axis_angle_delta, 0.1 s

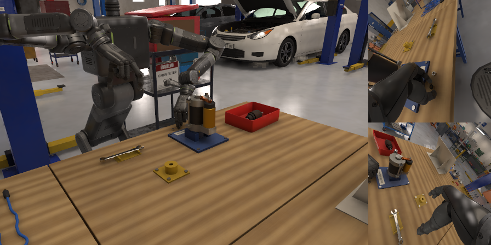R 402 -246 1082, 0 0 -100, 87 50 0, 92, tips 15 -7 124, 24 100 125, 6 100 125, -10 40 66, -22 39 59. L 330 77 817, 0 0 -100, -47 88 0, 11, tips 15 -28 124, 15 -66 126, 6 -44 74, -10 -40 66, -21 -39 60. Base. Camera 1147 -740 1312, -64 66 -39, 72 69 -2

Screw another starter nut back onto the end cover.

right position: 0.0 0.0 0.0; thumb: 0.0 0.0 0.0; index: 0.0 0.0 0.0; middle: 0.0 0.0 0.0; ring: 0.0 0.0 0.0; little: 0.0 0.0 0.0
left position: 0.0 0.0 -0.3; rotation: 0.06 -0.40 -0.91 0.1; gripper: 0.9; thumb: 0.0 -0.2 0.0; index: 0.0 0.3 0.0; middle: 0.0 0.0 0.0; ring: 0.0 0.0 0.0; little: 0.0 0.0 0.0
base: 0.0 0.0 0.0
